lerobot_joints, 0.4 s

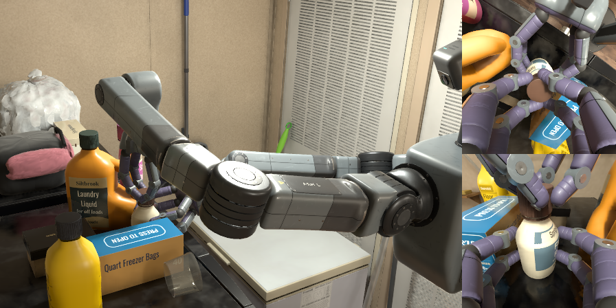R joints 70 -21 -76 59 107 -31 44, 514 572 1375, -14 96 -25, 99 14 0, 59, tips 23 -41 175, 22 37 174, -22 36 174, -22 -41 176. L joints 5 102 6 83 -80 102 -157, 509 583 1457, 0 0 -100, -88 -47 0, 6, tips 30 6 172, 22 -19 175, -22 -1 170, -22 13 173. Torso joints 938. Camera -562 994 2014, 79 -49 -37, -51 -86 3
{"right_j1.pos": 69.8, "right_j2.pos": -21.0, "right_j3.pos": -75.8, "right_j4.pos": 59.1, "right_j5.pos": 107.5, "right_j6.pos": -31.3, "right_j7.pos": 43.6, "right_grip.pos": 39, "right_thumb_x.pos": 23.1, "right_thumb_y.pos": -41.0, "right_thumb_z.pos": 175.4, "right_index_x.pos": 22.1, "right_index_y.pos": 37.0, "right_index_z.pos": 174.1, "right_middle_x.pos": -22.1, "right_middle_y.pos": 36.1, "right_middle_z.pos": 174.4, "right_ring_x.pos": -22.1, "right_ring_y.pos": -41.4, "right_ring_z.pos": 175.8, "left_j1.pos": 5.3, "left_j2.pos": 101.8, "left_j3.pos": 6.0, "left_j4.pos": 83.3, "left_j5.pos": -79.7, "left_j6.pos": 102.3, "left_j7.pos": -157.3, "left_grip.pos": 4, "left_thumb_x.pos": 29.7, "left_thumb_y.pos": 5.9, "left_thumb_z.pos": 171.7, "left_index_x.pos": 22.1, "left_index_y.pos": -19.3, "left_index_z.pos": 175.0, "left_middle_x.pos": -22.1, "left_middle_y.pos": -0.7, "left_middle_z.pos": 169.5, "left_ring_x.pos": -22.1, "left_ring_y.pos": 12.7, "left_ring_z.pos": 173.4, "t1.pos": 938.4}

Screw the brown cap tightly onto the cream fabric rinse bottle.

{"right_j1.pos": 69.5, "right_j2.pos": -21.9, "right_j3.pos": -74.1, "right_j4.pos": 56.9, "right_j5.pos": 108.8, "right_j6.pos": -34.6, "right_j7.pos": 40.4, "right_grip.pos": 29, "right_thumb_x.pos": 22.4, "right_thumb_y.pos": -15.8, "right_thumb_z.pos": 168.5, "right_index_x.pos": 23.1, "right_index_y.pos": 6.5, "right_index_z.pos": 165.7, "right_middle_x.pos": -21.1, "right_middle_y.pos": 0.2, "right_middle_z.pos": 163.4, "right_ring_x.pos": -21.1, "right_ring_y.pos": -4.0, "right_ring_z.pos": 163.6, "left_j1.pos": 5.2, "left_j2.pos": 102.0, "left_j3.pos": 6.3, "left_j4.pos": 83.3, "left_j5.pos": -79.4, "left_j6.pos": 102.6, "left_j7.pos": -158.8, "left_grip.pos": 10, "left_thumb_x.pos": 22.8, "left_thumb_y.pos": 22.0, "left_thumb_z.pos": 174.9, "left_index_x.pos": 22.1, "left_index_y.pos": -21.4, "left_index_z.pos": 174.0, "left_middle_x.pos": -22.1, "left_middle_y.pos": -22.8, "left_middle_z.pos": 174.6, "left_ring_x.pos": -22.1, "left_ring_y.pos": 21.8, "left_ring_z.pos": 174.5, "t1.pos": 938.4}
